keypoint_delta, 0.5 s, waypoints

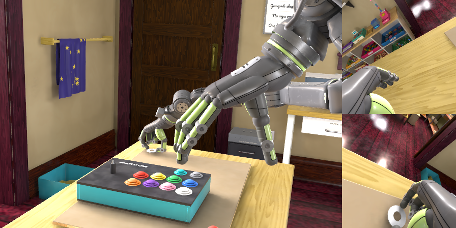R -44 448 1324, -1 100 -2, -82 0 57, 19, tips 17 23 107, 17 70 108, 6 44 65, -10 42 58, -22 41 52. L 84 168 502, 0 100 0, 100 0 -8, 96, tips 15 12 123, 21 -106 124, 4 -106 125, -13 -107 122, -28 -104 102. Base. Camera 461, 1 23 97, 100 -5 0

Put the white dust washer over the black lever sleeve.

R488449456488500509512500489t500504499i500496499m500500500r500500500l501499500 L500500500501500500501500500 B500500500
